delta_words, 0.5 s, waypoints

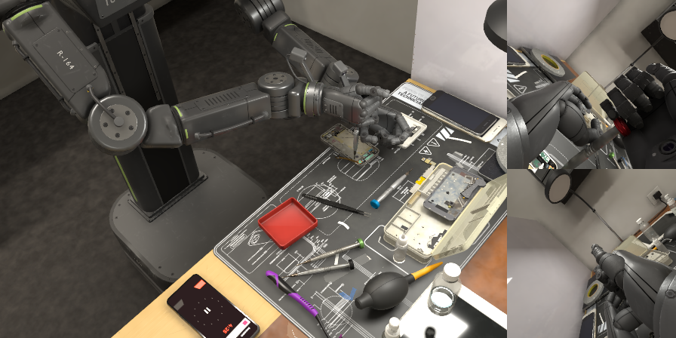R 171 601 687, 94 0 34, 34 -6 -94, 0, tips 46 84 65, 19 39 48, 4 38 45, -11 35 39, -24 36 53. L 158 676 627, -19 1 -98, -98 0 19, 11, tips 15 -22 91, 14 -57 92, 5 -36 62, -8 -34 56, -18 -33 50. Base. Camera 763, -8 75 66, 99 11 0

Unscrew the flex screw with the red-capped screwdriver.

R right 0 tipaway 0i500502499m500502500r500501499l500501500 L left 1 away 12 open 1t500500500i500500500m500500500r500500500l500500499 B500500500
